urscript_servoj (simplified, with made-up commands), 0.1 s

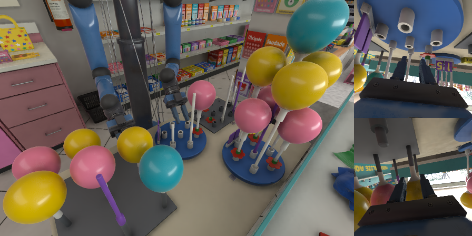R joints -4 -4 101 17 -26 -18, 617 -147 874, 93 20 -32, -21 98 0, 38. L joints -26 -7 114 -25 -62 31, 529 92 862, 78 4 -63, -5 100 0, 34. Torso joints 646. Base. Camera 1042 -146 1314, -73 30 -62, 37 93 1
right: servoj([-0.0731, -0.0715, 1.7577, 0.2931, -0.4591, -0.3066])
right: rq_move(153)
left: servoj([-0.4486, -0.1287, 1.9912, -0.4360, -1.0746, 0.5488])
left: rq_move(162)
set_torso([0.646])
set_base([0.000, 0.000, 0.0000])

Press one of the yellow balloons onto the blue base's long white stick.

right: servoj([-0.1075, -0.0400, 1.7061, 0.1509, -0.4314, -0.1622])
left: servoj([-0.2285, -0.2123, 2.0670, -0.1161, -1.0114, 0.1467])
set_base([0.000, 0.000, -0.0001])
